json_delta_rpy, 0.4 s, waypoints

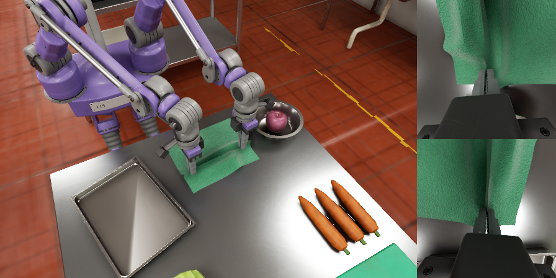R 514 116 825, 0 0 -100, 100 8 0, 3. L 499 303 824, 0 0 -100, -100 -8 0, 3. Camera 1007 -34 1576, -59 25 -77, 43 90 -4

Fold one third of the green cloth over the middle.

{"right": {"position": {"x": 26.1, "y": 0.2, "z": 46.0}, "rotation": {"roll": 0.2, "pitch": -4.9, "yaw": 0.0}, "grip": 0.07}, "left": {"position": {"x": 26.0, "y": 3.1, "z": 46.1}, "rotation": {"roll": 0.7, "pitch": -4.8, "yaw": 0.0}, "grip": 0.07}}
